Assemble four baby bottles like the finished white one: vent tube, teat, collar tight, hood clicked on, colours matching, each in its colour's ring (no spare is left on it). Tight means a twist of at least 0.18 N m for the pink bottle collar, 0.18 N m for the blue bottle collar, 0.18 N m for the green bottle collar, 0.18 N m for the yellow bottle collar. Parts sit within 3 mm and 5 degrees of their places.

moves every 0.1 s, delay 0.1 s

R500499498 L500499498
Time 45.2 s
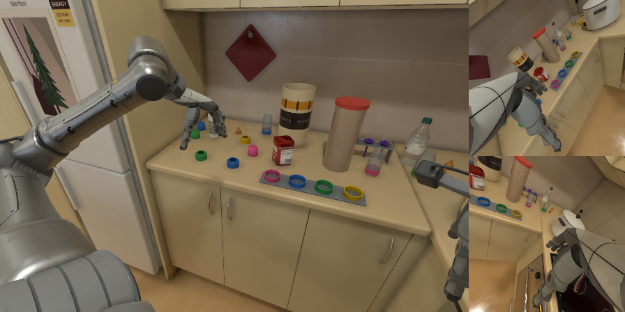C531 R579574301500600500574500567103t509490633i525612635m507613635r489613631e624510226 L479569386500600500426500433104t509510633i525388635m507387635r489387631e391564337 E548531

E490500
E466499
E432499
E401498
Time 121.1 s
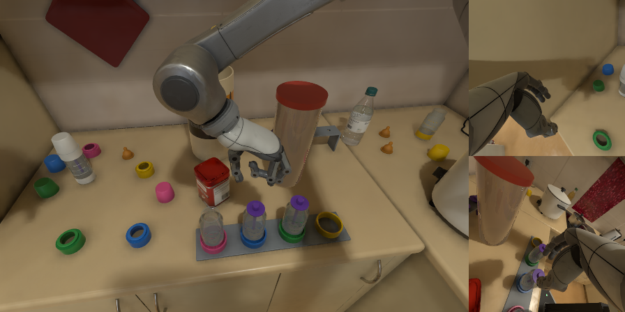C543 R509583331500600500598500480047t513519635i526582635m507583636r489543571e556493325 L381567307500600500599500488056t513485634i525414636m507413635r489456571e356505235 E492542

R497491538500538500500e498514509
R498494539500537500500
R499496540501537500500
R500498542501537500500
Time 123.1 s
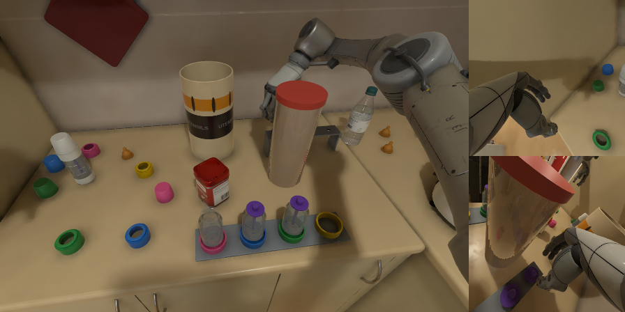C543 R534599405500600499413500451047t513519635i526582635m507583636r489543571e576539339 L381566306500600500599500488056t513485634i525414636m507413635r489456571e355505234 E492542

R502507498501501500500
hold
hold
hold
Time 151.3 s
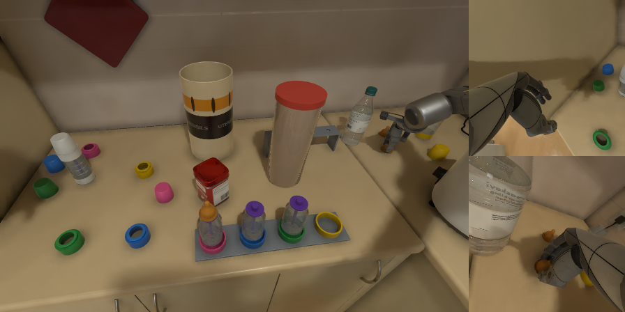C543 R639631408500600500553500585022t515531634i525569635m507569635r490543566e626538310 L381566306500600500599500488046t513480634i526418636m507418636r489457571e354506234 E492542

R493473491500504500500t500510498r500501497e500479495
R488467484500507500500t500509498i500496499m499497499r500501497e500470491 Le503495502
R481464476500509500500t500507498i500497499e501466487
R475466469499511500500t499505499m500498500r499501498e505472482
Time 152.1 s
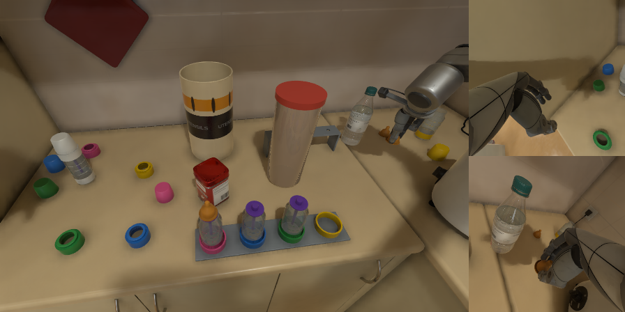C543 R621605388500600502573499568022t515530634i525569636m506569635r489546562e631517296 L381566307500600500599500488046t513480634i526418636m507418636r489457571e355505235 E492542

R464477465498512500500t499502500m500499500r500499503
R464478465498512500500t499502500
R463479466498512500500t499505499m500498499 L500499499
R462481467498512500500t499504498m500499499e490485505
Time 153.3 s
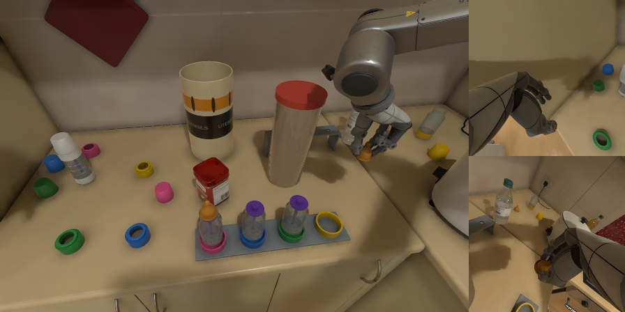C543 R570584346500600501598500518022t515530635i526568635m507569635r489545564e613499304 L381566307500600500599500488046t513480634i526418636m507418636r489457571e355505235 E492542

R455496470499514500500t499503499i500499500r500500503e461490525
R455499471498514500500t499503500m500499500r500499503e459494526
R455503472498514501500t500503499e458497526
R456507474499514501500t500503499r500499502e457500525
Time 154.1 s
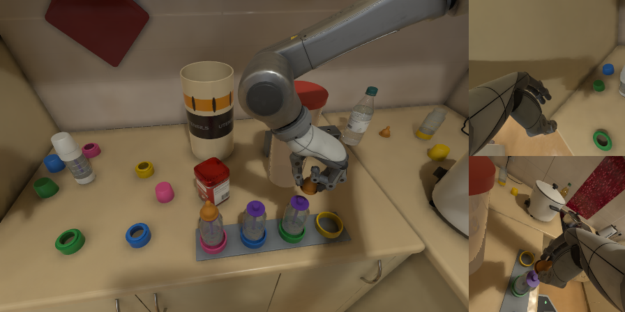C543 R537590326501600501598499482023t515529635i526568636m507569636r489544569e582497323 L381566307500600500599500488046t513480634i526418636m507418636r489457571e356505234 E492542

R498511497
R500507498
hold
hold
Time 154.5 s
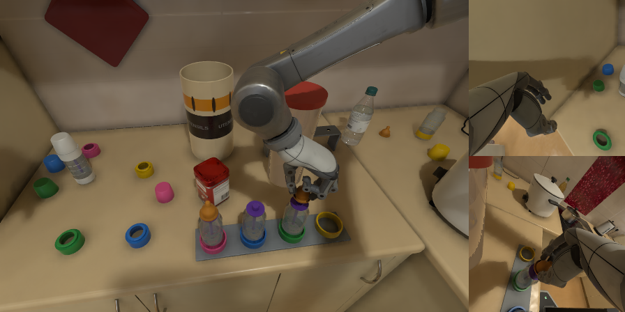C543 R536593326500600500598500480023t515529635i526568636m507569636r489544570e580499325 L381566307500600500599500488046t513480634i526418636m507418636r489457571e355505234 E492542

hold
hold
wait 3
R503500499
hold
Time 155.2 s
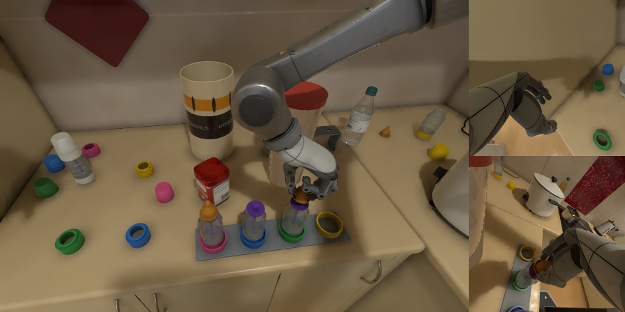C543 R536593326500600500598500480023t515529635i526568636m507569636r489544570e580500325 L381566307500600500599500488046t513480634i526418636m507418636r489457571e356505234 E492542

R502500499
hold
hold
R501505499
R500510499500500501500
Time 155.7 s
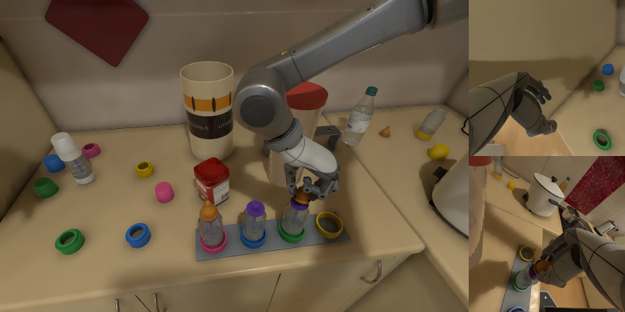C543 R536594326500600500598500480023t515529635i526568636m507569636r489544570e580500325 L381566307500600500599500488046t513480634i526418636m507418636r489457571e355505234 E492542

R500511500
R501510500
R501508499
R501505498
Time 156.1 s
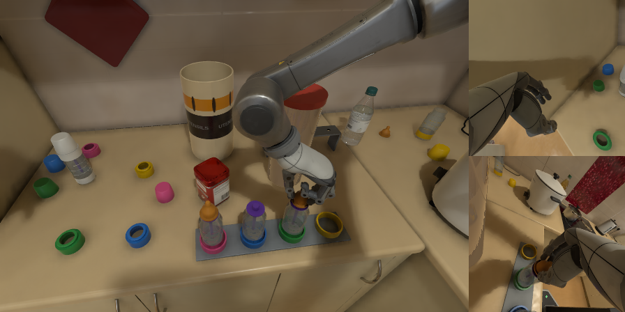C543 R536599326500600500598500480023t515529635i526568636m507569636r489544570e579503327 L381566307500600500599500488046t513480634i526418636m507418636r489457571e356505234 E492542

hold
R502500499
hold
hold
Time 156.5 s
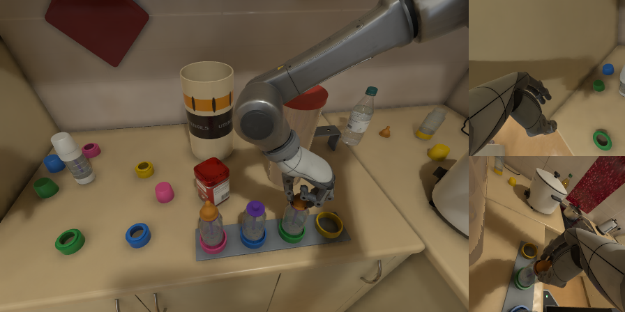C543 R536600326499600500598501480023t515529635i526568636m507569636r489544570e579503327 L381566307500600500599500488046t513480634i526418636m507418636r489457571e356505234 E492542

R501499499 L502490499t500501500i500499500m500499500
R501498499t500501500i500499500m500499500 L502480498t499504500i500495500m500495500
R501497499t500499500i500501500m500501500 L504470496t499508500i500492500m500492500
L507461494t498510500i500490500m500490500
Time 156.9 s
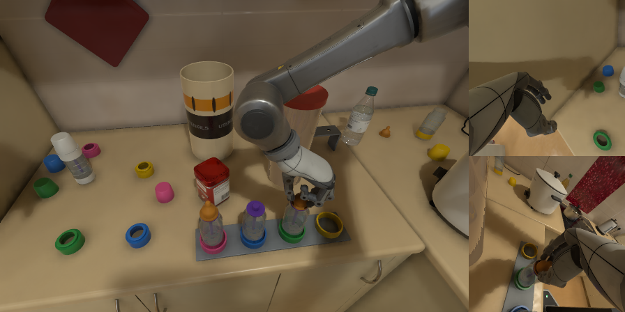C543 R536599326499600500598501480023t515529635i526568636m507569636r489544570e579503327 L381561306500600500599500488051t513483634i526415636m507415636r489457571e356504233 E492542

R501497499t500499500i500502500m500501500 L511455491t499509500i500492500m500492500
R501495499t500499500m500502500 L516453488i500495500e509483500
R502489499t500497500i500503500m500503500 L521457488e514474500
R502482499t499494500i500507500m500507500 L525464490e519468500
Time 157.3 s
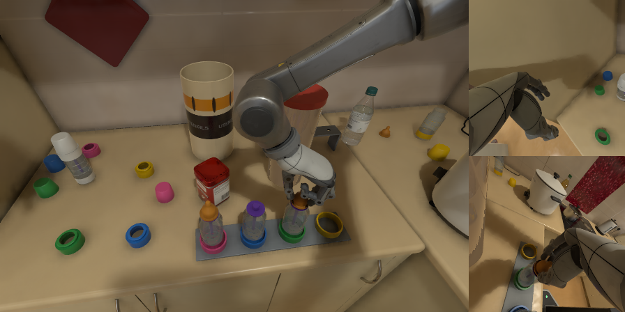C543 R536598326500600500598500480027t515527635i526570636m507571636r489544570e580502326 L386542302500600501599500488070t512492634i526406636m507406636r489457571e359498232 E492542

R502477499500499500500t499492500i500510500m500509500r500500501 L526476497e519471506
R504475500500498500500t499494499i500509499m500508499 L524489506e518477514
R511474506500493500500r500500501e514486485 L518503519e516481521
R521474513500488500500i500502500r500500501e523486481 L513513530
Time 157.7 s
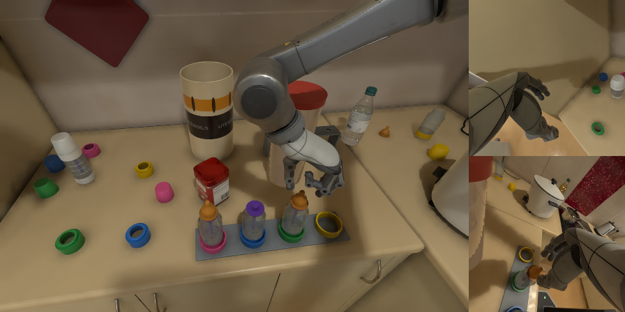C543 R537587327499600500598501483044t513520634i526580635m507580635r489544570e584496321 L396534304500600500599500488071t511493634i526406636m507406636r489457571e367487237 E492542

R533479517500483500500m500501500 L508520537500501500500
R543485520501479499500t500501500 L504524542
R548492520501477499500 L499526544501501500500
R550498520501477500500e549508469 L495527544e511501534
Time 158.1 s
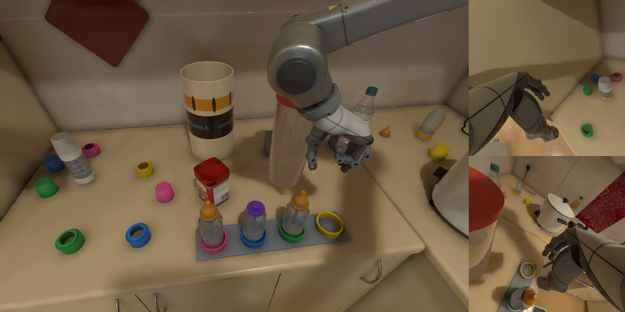C543 R552579335499600500599501511046t513520634i526582636m507582635r489544571e603495309 L399543321500600499599500487071t511493634i526406636m507406636r489457571e373484252 E492542

R550503519501477499500e548512466 L493528544502502499500e511503534
R550505518501477499500e547517464 L491528543
R550506518501478499500e546521461 L488529542501501500500
R550506519501479499500e542523460 L487529542
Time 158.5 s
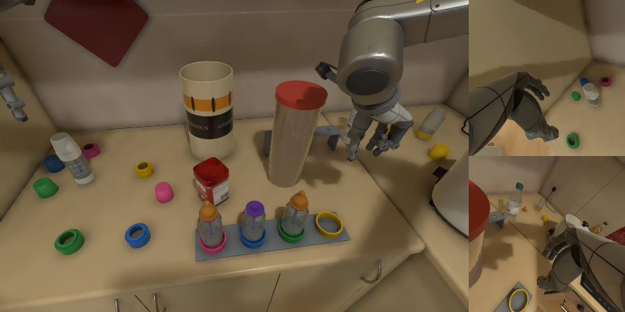C543 R573581344499600499590501544045t514520634i526581636m507582635r489544571e625502293 L395555340500600499599499486071t511493634i526406636m507406636r489457571e377486266 E492542

R550504521501480500500e537524459 L487529543502502500500
R549501521501481500500 L486529542
R543498519502483499500 L484530540
R536496517502485499500 L483531540502501500500
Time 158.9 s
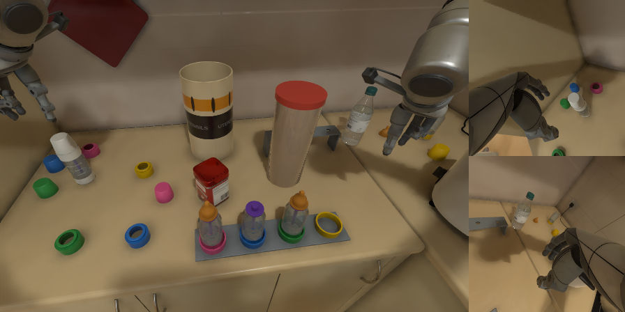C543 R595582353499600499573501568045t514520634i526581636m507582635r489544571e639512275 L389568359500600499599499484071t511493634i526406636m507406636r489457571e381493281 E492542

R527496514501489500500 L482532540502502500500
R518497510501493500500 L482533539
R510498506502495500500 L482534538
R505499502501497500500 L482534537502501501500
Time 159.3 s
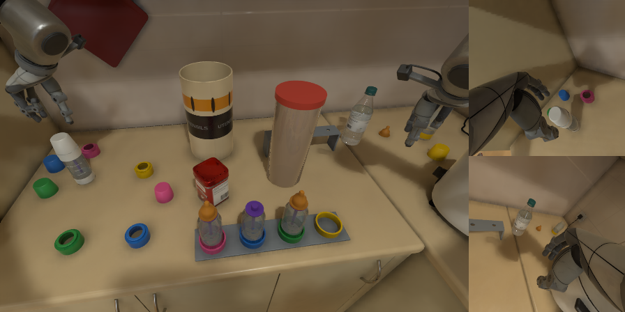C543 R605581359500600499562501579045t514520634i526581636m507582635r489544571e642516269 L382583377501600499598499483071t511493634i526406636m507406636r489457571e385505295 E492542

R502500500 L482535535502502501500
L482537533
L482540530501501500500
L483541527
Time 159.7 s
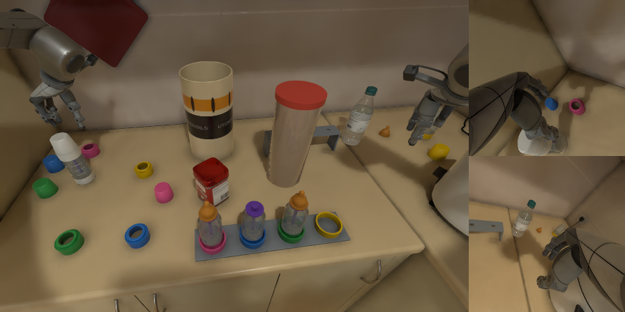C543 R606581359500600500560500580045t514520634i526581636m507582635r489544571e643516269 L375599393500600499598499481071t511493634i526406636m507406636r489457571e391522307 E492542

L486539521502501501500
L490535514
L493527507
L496520502
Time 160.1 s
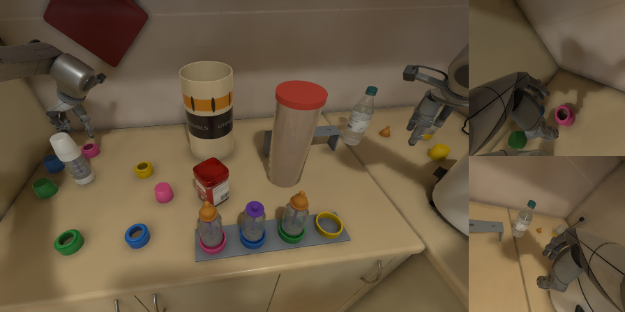C543 R606581359500600500560500580045t514520634i526581636m507582635r489544571e643516268 L371615402500600499598500480071t511493634i526406636m507406636r489457571e395538313 E492542

L497513499
L498507498
L499503498
hold
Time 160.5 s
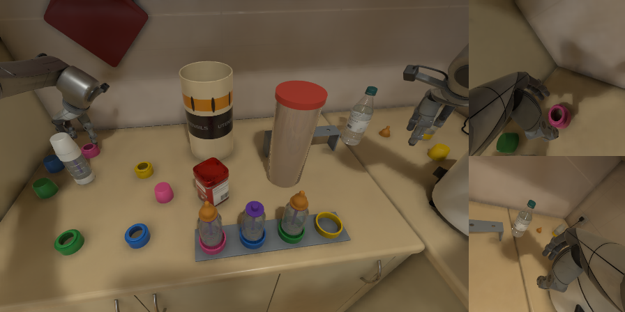C543 R606581359500600500560500580045t514520634i526581636m507582635r489544571e643516268 L370620402500600500598500480071t511493634i526406636m507406636r489457571e396541314 E492542

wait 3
R499498498
R498498498
R497498498
hold
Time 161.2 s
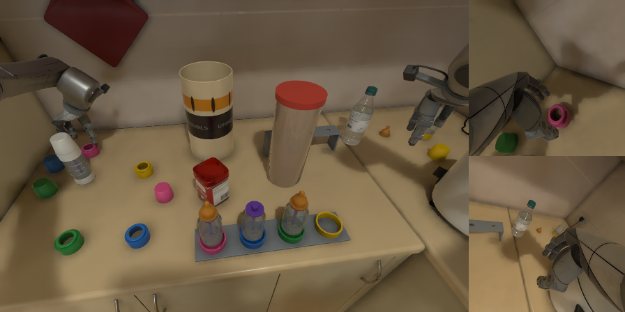C543 R606581359500600500560500580045t514520634i526581636m507582635r489544571e643516268 L370620403500600500598500480071t511493634i526406636m507406636r489457571e396541314 E492542

hold
hold
L499505498
L499512498
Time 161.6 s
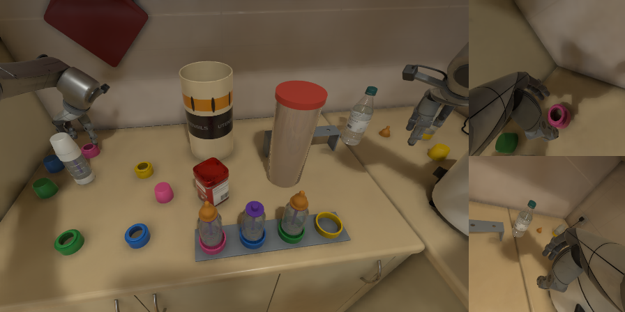C543 R606581359500600500560500580045t514520634i526581636m507582635r489544571e642516269 L370621403500600500598500480071t511493634i526406636m507406636r489457571e396541314 E492542

L499516499
L499518499
L499516498
L500512498t500497500i500501500m500502500
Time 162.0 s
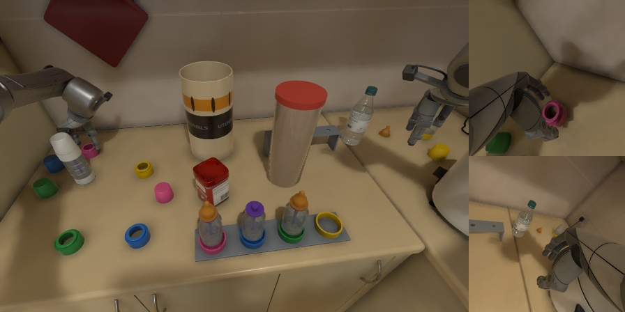C543 R606581359500600500560500580045t514520634i526581636m507582635r489544571e643516268 L369629403500600500598500480071t511493634i526406636m507406636r489457571e397547315 E492542

L500509498t501494500i500504500m500505500
L499506498
Lt501495500i500504500m500505500
Lt501496500i500505500m500505500
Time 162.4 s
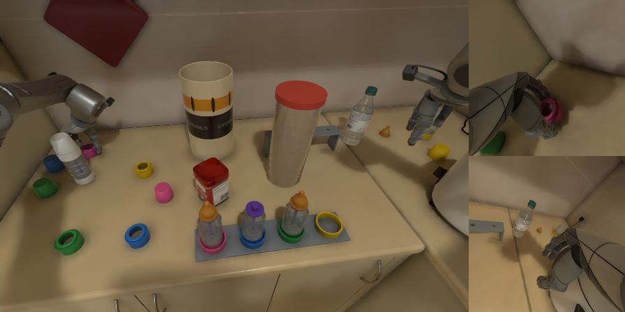C543 R606581359500600500560500580045t514520634i526581636m507582635r489544571e643516268 L369632403500600500598500480061t512487634i526410636m507411636r489457571e397549315 E492542

L500499498t501496500m500505500
Lt501496500i500505500m500506500
Lt501496500i500505500m500506500
Lt500501500i500505500m500501500
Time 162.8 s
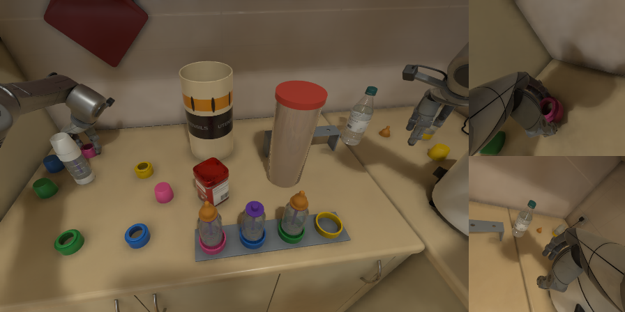C543 R606581359500600500560500580045t514520634i526581636m507582635r489544571e643516269 L369632403500600500598500480052t513484634i526415636m506417636r489457571e397549315 E492542

Li500506500
Lt500495500i499502500m500504499
Lt501484498i499504499m500508498r500499498
Lt502476496i499508498m500511497r500500497
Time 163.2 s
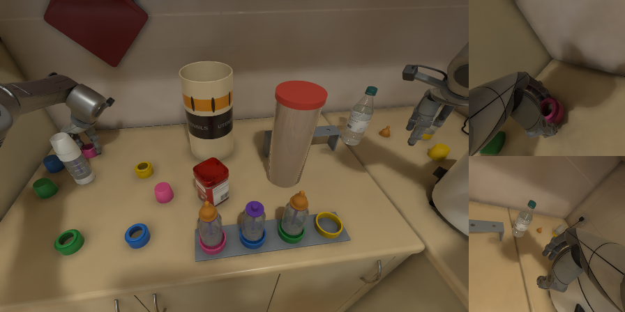C543 R606581359500600500560500580045t514520634i526581636m507582635r489544571e643516269 L369632403500600500598500480050t513484634i526417636m506418636r489457571e397549315 E492542

Lt502477496i499510498r500500497
Lt502477496i499512498m500512497r500500497
L499498498t502477496r500500497
L500491498t502477496i499511498r500500497
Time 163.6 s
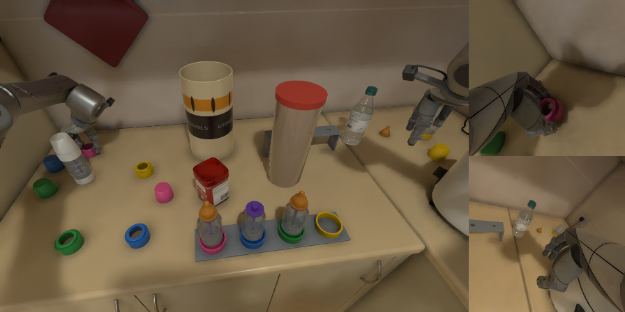C543 R606581359500600500560500580045t514520634i526581636m507582635r489544571e643516268 L369632403500600500598500480048t513483634i526418635m507418635r489456566e397549315 E492542

L502483498500499499500t502477496r500500497
L510475498500496499500t502477496r500499497
L520471497500493500500t502477496r500499497
L531469496500491500500t502477496
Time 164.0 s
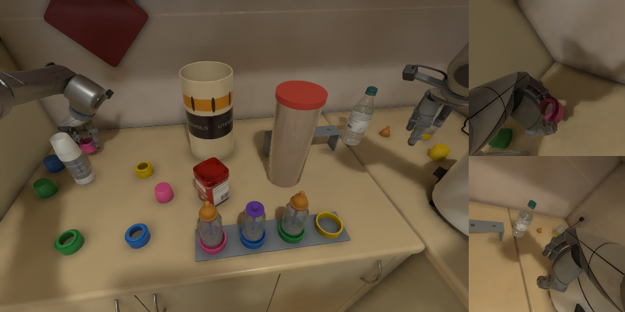C543 R606581359500600500560500580045t514520634i526581636m507582635r489544571e643516269 L374622402500600501599500486048t513483634i526418635m507419635r489456563e398542315 E492542

L540470493499489500500t502477496r500499498e523481508
L544472489499488500500t502477496
L545474486499487500500t502477496r500499499
L544477483499486500500t502477496r499499499
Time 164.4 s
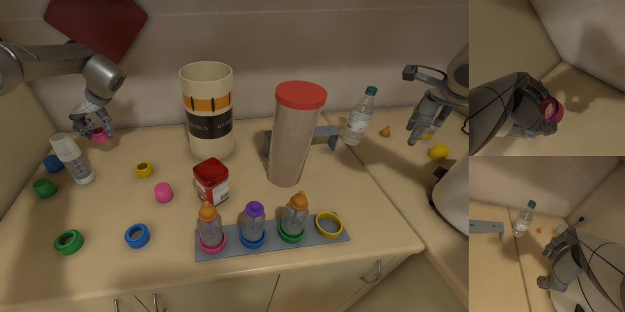C543 R606581359500600500560500580045t514520634i526581636m507582635r489544571e642516269 L392610399500600501600500503048t513483634i526418635m507419635r489455561e405531317 E492542

L544480480499486500500t502477496
L544482476499486499500t502477496
L543483473499485499500t502477496
L542484471499485499500t502477496
